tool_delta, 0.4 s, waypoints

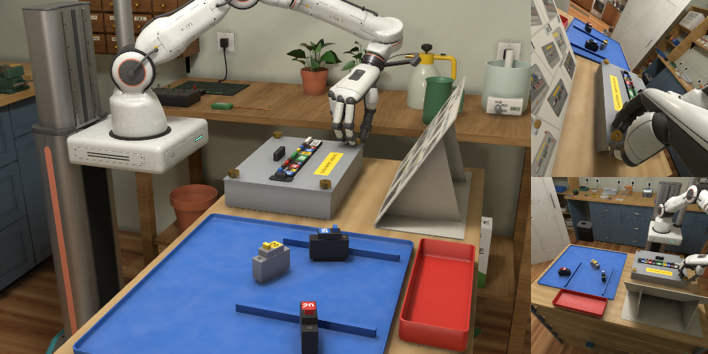R 239 502 1588, 1 100 -1, -77 0 -64, 29, tips 22 41 177, 34 91 178, 9 91 178, -14 58 88, -31 57 79. Base. Camera 599, -1 36 93, 100 2 0

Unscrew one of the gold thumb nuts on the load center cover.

R500500501500499567490t500505500i500495500m500495500r500500505l501498506 B500500500
